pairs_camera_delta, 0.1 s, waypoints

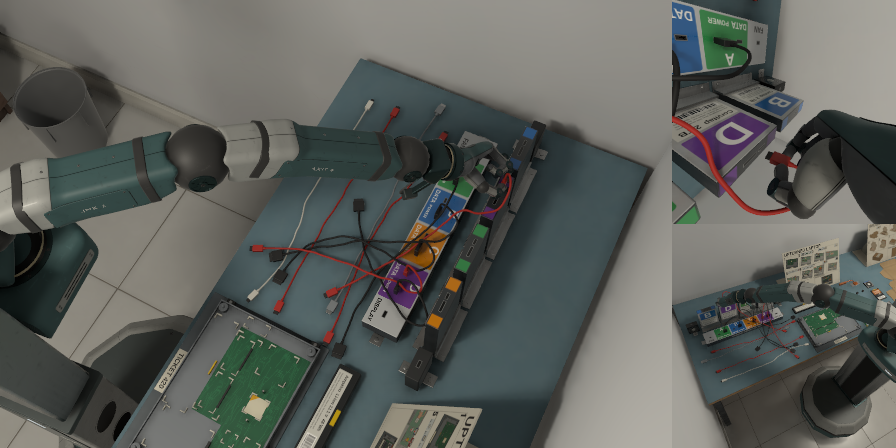R 319 -68 1408, 77 59 24, 42 -75 51, 1, tips 18 36 106, 18 60 107, 7 45 63. Base. Camera 1431, -7 -44 -89

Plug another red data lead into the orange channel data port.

position x=+2 y=-2 z=+2 rotation rx=-0.2 ry=+0.0 rz=+0.1 grip=-1 thumb thumb_x=+0 thumb_y=+7 thumb_z=-3 index index_x=+1 index_y=-6 index_z=-3 middle middle_x=+0 middle_y=+0 middle_z=+0 | base forward=-1 left=+0 turn_left=+0.2
